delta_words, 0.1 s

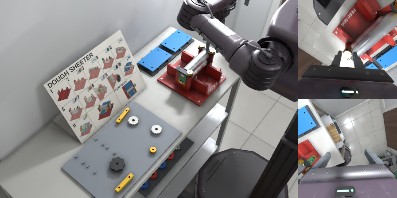R 431 989 1393, 1 100 0, 86 0 51, 110. L 294 1063 1164, 0 100 0, -100 0 3, 36. Base. Camera 1206, 0 77 63, 100 0 0

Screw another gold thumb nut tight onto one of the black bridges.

R right 0 L right 0 tipaway 0 B500500500
